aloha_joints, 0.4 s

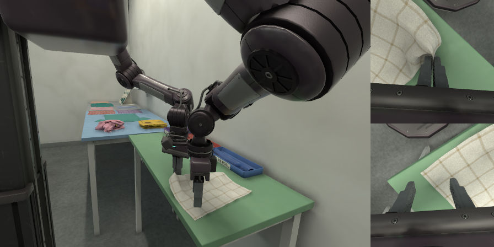R joints 41 30 -86 97 -70 -43 -7, 309 -74 63, -1 0 -100, 43 90 0, 57. L joints 29 34 -71 93 -68 -48 -14, 329 114 41, 0 0 -100, -58 82 0, 3. Torso joints 872. Base. Camera 70 -486 365, 42 88 -21, 91 -42 3
[0.513, 0.591, -1.234, 1.625, -1.181, -0.835, -0.253, 0.03, 0.717, 0.520, -1.493, 1.692, -1.230, -0.756, -0.125, 0.52, 0.872, 0.000, 0.000, 0.000]

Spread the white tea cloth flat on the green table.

[0.513, 0.591, -1.234, 1.625, -1.181, -0.836, -0.252, 0.04, 0.721, 0.461, -1.565, 1.599, -1.124, -0.746, -0.356, 0.52, 0.872, 0.000, 0.000, 0.000]
